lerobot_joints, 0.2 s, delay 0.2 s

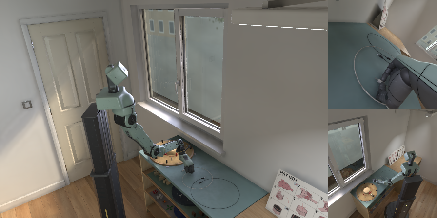R joints -53 24 53 -39 -96 116, 485 300 -2, 5 -9 -99, 49 -87 11, 0, tips 22 42 128, 25 65 131, 8 53 80, -13 49 71. Torso joints 767. Base. Camera 435 -1442 1381, -7 91 -41, 100 5 -6
{"j1.pos": -52.8, "j2.pos": 24.3, "j3.pos": 52.8, "j4.pos": -38.9, "j5.pos": -95.9, "j6.pos": 116.0, "grip.pos": 0, "thumb_x.pos": 22.3, "thumb_y.pos": 42.1, "thumb_z.pos": 127.8, "index_x.pos": 24.8, "index_y.pos": 65.3, "index_z.pos": 130.6, "middle_x.pos": 8.0, "middle_y.pos": 52.9, "middle_z.pos": 79.7, "ring_x.pos": -13.3, "ring_y.pos": 49.5, "ring_z.pos": 71.4, "t1.pos": 767.0, "forward.pos": 0.0, "left.pos": 0.0, "turn_left.pos": 0.0}

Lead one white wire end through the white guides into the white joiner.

{"j1.pos": -52.9, "j2.pos": 24.0, "j3.pos": 54.1, "j4.pos": -39.1, "j5.pos": -96.8, "j6.pos": 115.4, "grip.pos": 0, "thumb_x.pos": 22.3, "thumb_y.pos": 46.1, "thumb_z.pos": 126.8, "index_x.pos": 25.7, "index_y.pos": 62.0, "index_z.pos": 128.6, "middle_x.pos": 8.0, "middle_y.pos": 53.9, "middle_z.pos": 77.7, "ring_x.pos": -13.3, "ring_y.pos": 50.7, "ring_z.pos": 68.9, "t1.pos": 767.1, "forward.pos": 0.0, "left.pos": 0.0, "turn_left.pos": 0.0}
